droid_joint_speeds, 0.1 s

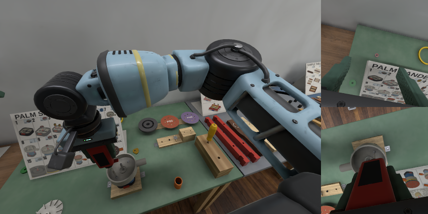R joints 131 -1 -96 91 109 -84 90, 391 86 251, 1 -1 -100, 0 100 -1, 42. L joints 136 55 -102 70 -88 71 15, 653 464 369, 56 0 -83, 0 -100 0, 78. Torso joints 456. Base. Head -16 36. Camera 168 -24 566, 77 -22 -59, -28 -96 0

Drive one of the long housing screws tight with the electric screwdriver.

[-0.03, 0.00, -0.03, 0.02, -0.03, 0.03, 0.02, 0.75, 0.00, 0.00, 0.00, 0.00, 0.00, 0.00, 0.00, 0.29, 0.000, 0.000, 0.000, 0.00, 0.00, 0.00]
